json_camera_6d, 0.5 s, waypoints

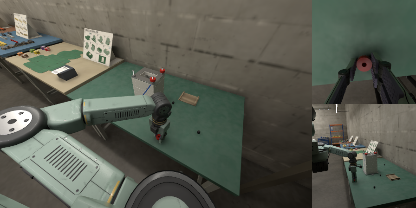R 16 171 599, 0 70 72, 79 44 -43, 30. Base. Camera 571, 0 -70 -71
{"arm": {"position": [0.016, 0.171, 0.599], "rotation": [0.619, -0.563, 0.548, 0.785, 0.444, -0.431], "gripper": 0.030}, "base": [0.000, 0.000, 0.000]}

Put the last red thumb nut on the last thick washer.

{"arm": {"position": [0.016, 0.089, 0.515], "rotation": [0.144, -0.706, 0.693, 0.990, 0.105, -0.099], "gripper": 0.000}, "base": [0.000, 0.000, 0.000]}
